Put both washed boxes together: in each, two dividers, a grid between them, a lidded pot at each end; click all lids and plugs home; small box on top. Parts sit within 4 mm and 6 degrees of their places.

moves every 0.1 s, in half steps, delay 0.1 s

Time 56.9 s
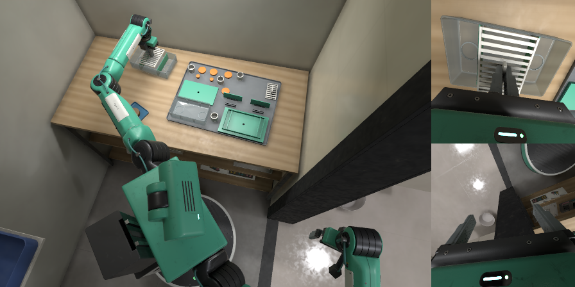C567 R594733260500600500411500545110e579694169 L411785506500600500593500463005e383733418

L499510498
L499512498
L499512498
L499512498
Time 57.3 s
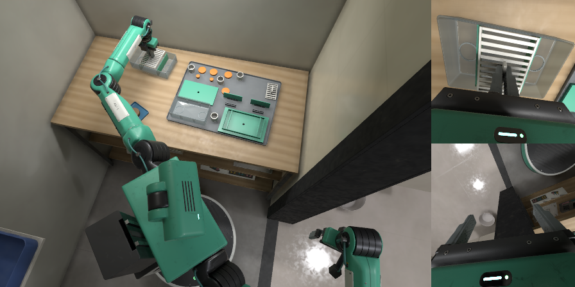C567 R594733260500600500411500545110e579694169 L411787506500600500593500463005e383733418

L499510498
L499510498
L499512498
L499512498
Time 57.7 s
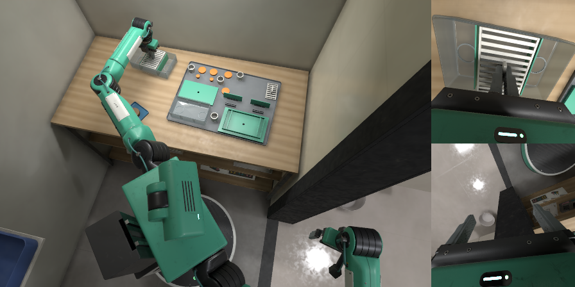C567 R594733260500600500411500545110e579694169 L411789506500600500593500463005e383733418

L499512498
L499510498
L499510498
L499510498
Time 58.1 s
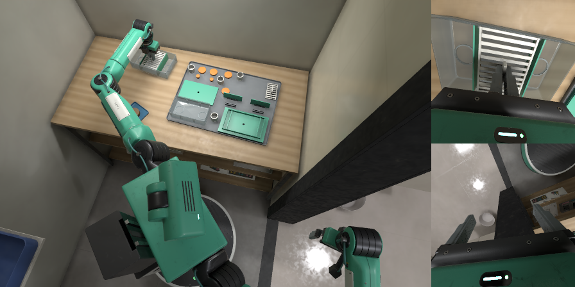C567 R594733260500600500411500545110e579694169 L411792506500600500593500463005e383733418

L499512498
L499512498
L497512499
L497512499
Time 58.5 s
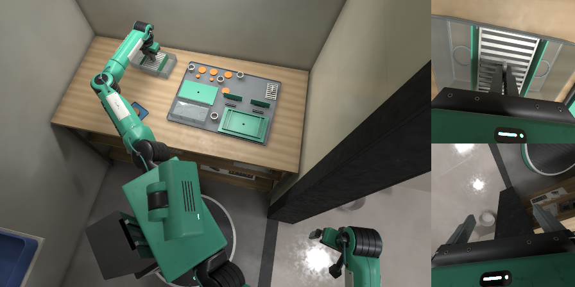C567 R594733260500600500411500545110e579694169 L411794506500600500593500463005e383732418

L499510498
L500510500
L499512498
L499512498
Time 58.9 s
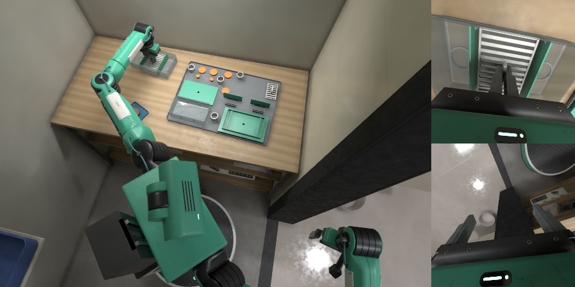C567 R594733260500600500411500545110e579694169 L411797506500600500593500463005e383732419

L499510498
L500510500
L499512498
L499510498
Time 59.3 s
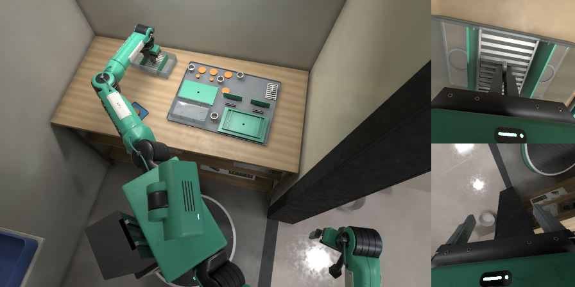C567 R594733260500600500411500545110e579694169 L411799506500600500593500463005e384732419

hold
hold
L499504498500502500511
hold
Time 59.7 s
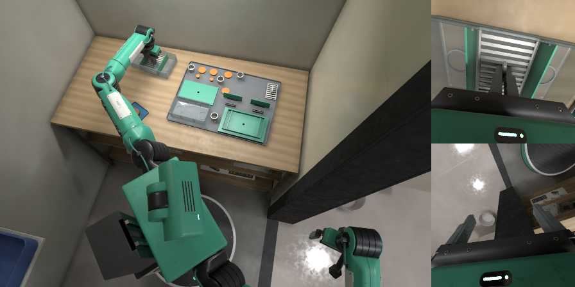C567 R594733260500600500411500545110e579694169 L411800506500600500593500463005e384732419

L499502498500500500500
hold
L499496498
L499476498
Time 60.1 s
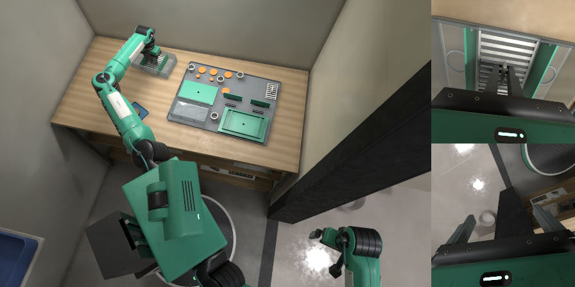C567 R594733260500600500411500545110e579694169 L411800506500600500593500463016e384732419

L501448497
L523434493500506500500
L552438488500516500536
L581454484500524500500
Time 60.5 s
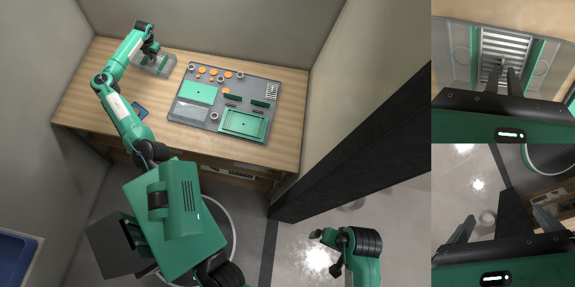C567 R594733260500600500411500545110e579694169 L413791506500600500592500461016e383732418

L598472482500526500500
L605486482500528500500
L608492480500530500500
L607496478500530500500
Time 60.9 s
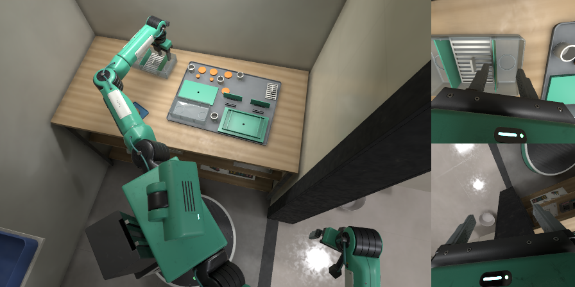C567 R594733260500600500411500545110e579694169 L433784503500600500583501445052e387729422

L606500479499530498500
L605510482499530498500
L605518482500530500500
Re500502500 L605526482500530500500e563472527
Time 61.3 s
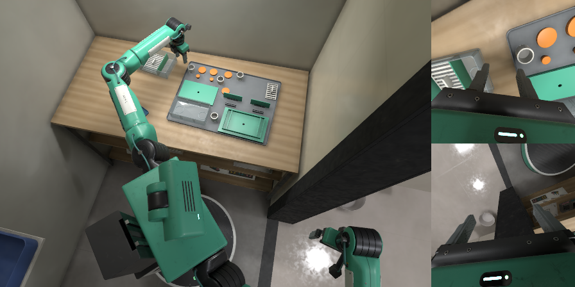C567 R594733260500600500411500545110e579694169 L459785498500600500566500425052e401723429

L600528482502528499500
L581526487501522497500
L557528489499516498500
L533518495499510498500
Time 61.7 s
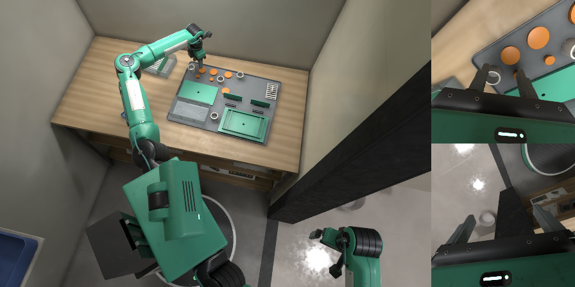C567 R594733260500600500411500545110e579694169 L479791494500600500551500414052e413719433

L512506496
hold
hold
L496512500
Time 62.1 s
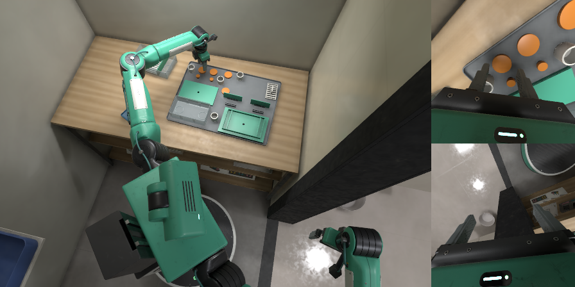C567 R594733260500600500411500545110e579694169 L481793494500600500549500413052e414719433

L491528500
L493540499
L497542499
L499534498
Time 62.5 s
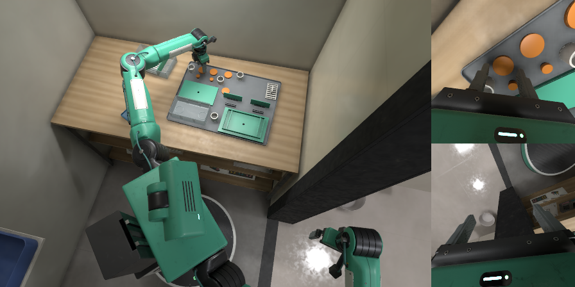C567 R594733260500600500411500545110e579694169 L481799494500600499549499413052e415720434

L499524498
L499514498
hold
L498504501500500500460
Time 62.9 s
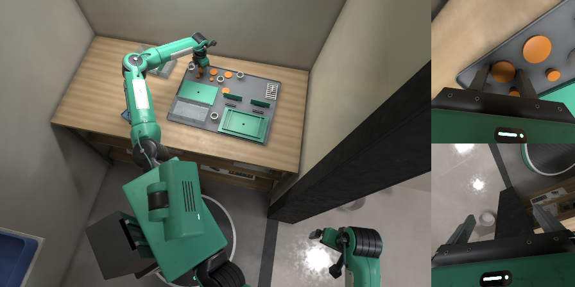C567 R594733260500600500411500545110e579694169 L481803494500600500549500413052e415721434

L498504501500500500460
L497504499500500500460
L497504499500500500490
L497494499500500500490
L497476499502500499490
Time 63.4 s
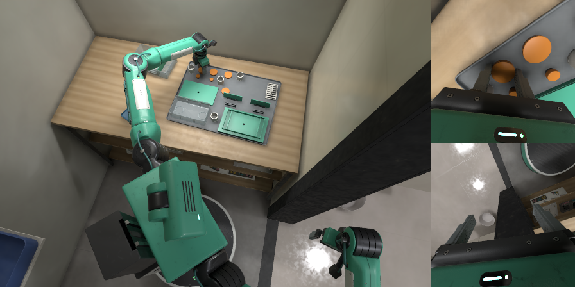C567 R594733260500600500411500545110e579694169 L481803494500600500549500413043e415721434

L499456498
L498446496500500500500
L499458498
L500480500
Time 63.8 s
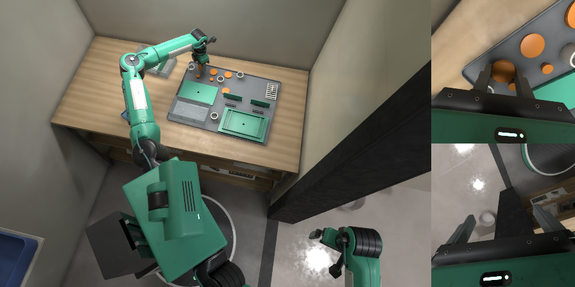C567 R594733260500600500411500545110e579694169 L480794494500600500549500413043e413720433

hold
hold
hold
L475488495504500494500
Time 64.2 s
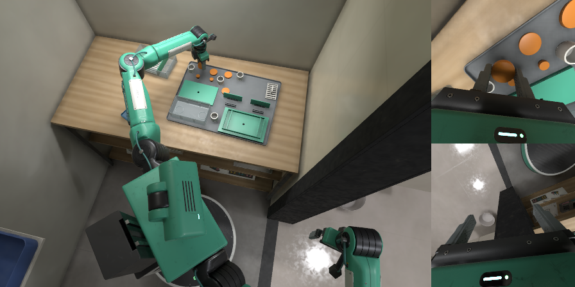C567 R594733260500600500411500545110e579694169 L481793494500600500549500413043e413720433

L451474491508500485500
L427468487512500479500
L419468485513500476500
L428478486510500479500
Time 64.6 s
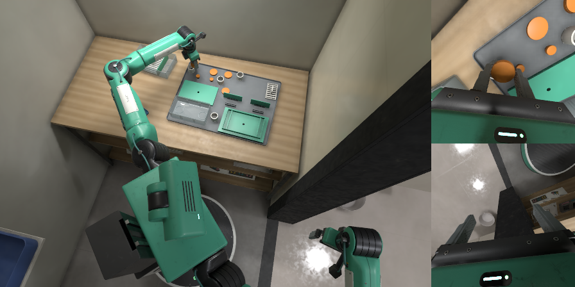C567 R594733260500600500411500545110e579694169 L467786492514599508549500413043e392726424

L445486489508500485500
L471496495505500491500
hold
hold
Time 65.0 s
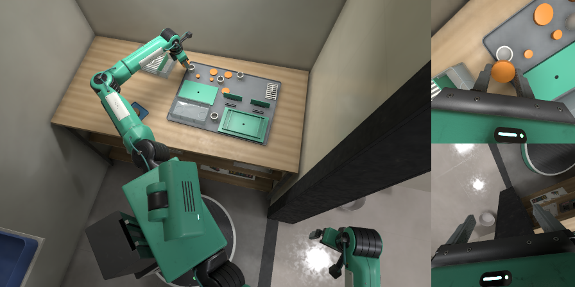C567 R594733260500600500411500545110e579694169 L460785491521597512549500413043e383731418

hold
L508518503
L518536509
L520540513
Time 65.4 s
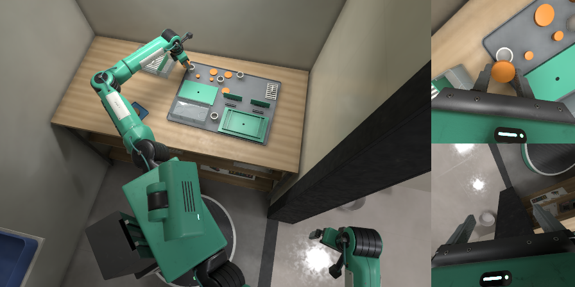C567 R594733260500600500411500545110e579694169 L461787492521597511549500413043e384731419

L516536510
L511524504
L505514502
L506506504
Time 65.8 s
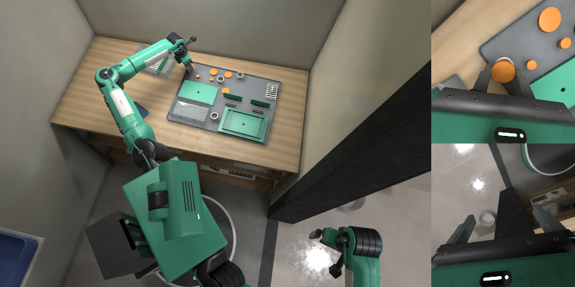C567 R594733260500600500411500545110e579694169 L464794494521597512549500413043e388728422

L509504505499500503500
L508504503495500512500
L503506501488500521500
L500510500485500528500
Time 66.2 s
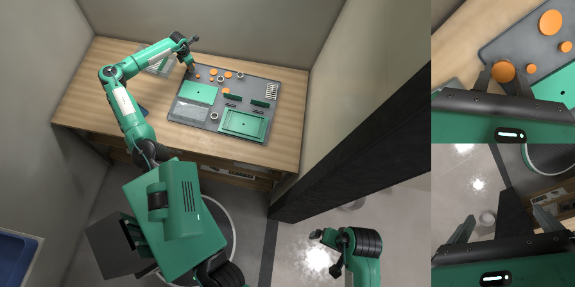C567 R594733260500600500411500545110e579694169 L466794494514599507549500413043e394726426

L500514500485500528500
L498520501492500520500
L496528502
L496530500
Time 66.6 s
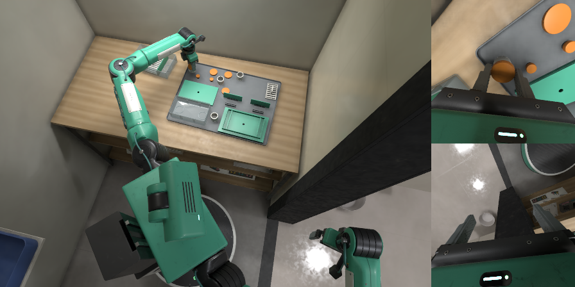C567 R594733260500600500411500545110e579694169 L467795495501600500549500413043e402723429

L496530497
L496526497
L496520497498500501500
L496504496
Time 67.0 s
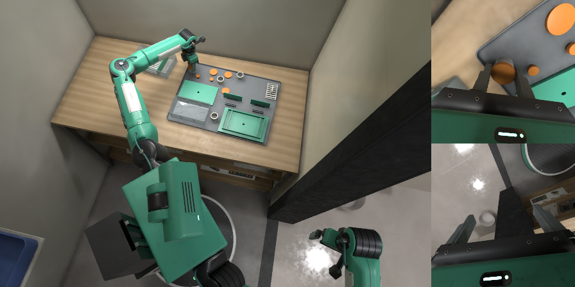C567 R594733259500600500411500545110e579694169 L467797495500600501549501413043e403723430

L496486496
L496462497
L497446499
L499460498
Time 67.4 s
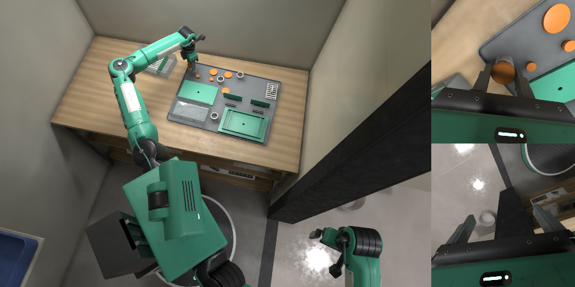C567 R594733260500600500411500545110e579694169 L466791495500600500549500413043e402724429

hold
hold
hold
L487494491507500488500
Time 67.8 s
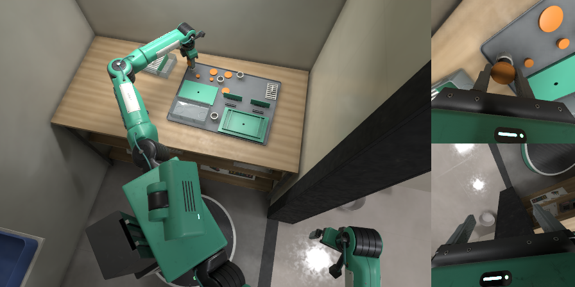C567 R594733260500600500411500545110e579694169 L466788495500600500549500413043e401723429

L475486486513500476500
L469482482517500471500
L474484484515500472500
L486490489509500482500e458526469
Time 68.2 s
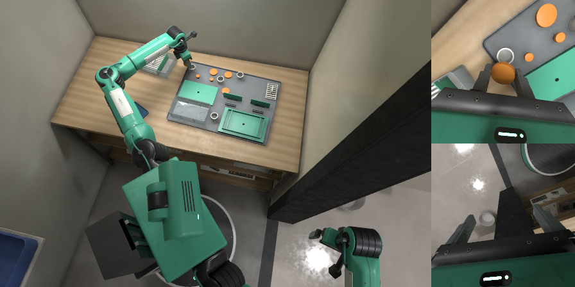C567 R594733260500600500411500545110e579694169 L461785492519598511549501413043e385729420

Le486514489
L500500500500500500500
hold
L502500499
